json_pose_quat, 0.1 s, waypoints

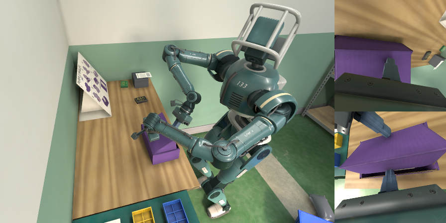R 409 -3 96, 56 21 -81, 16 -98 -14, 0. L 528 3 106, -8 -51 -86, 11 -86 50, 0. Base. Camera 686 692 832, -25 -73 -63, -96 28 6
{"right": {"position": [0.409, -0.003, 0.096], "rotation": [0.092, -0.949, -0.054, -0.298], "gripper": 0.000}, "left": {"position": [0.528, 0.003, 0.106], "rotation": [0.262, 0.963, 0.043, -0.054], "gripper": 0.000}, "base": [0.000, 0.000, 0.000]}

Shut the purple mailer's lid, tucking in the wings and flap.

{"right": {"position": [0.398, -0.005, 0.101], "rotation": [0.091, -0.948, -0.054, -0.298]}, "left": {"position": [0.524, 0.004, 0.098], "rotation": [0.262, 0.964, 0.036, -0.036]}}
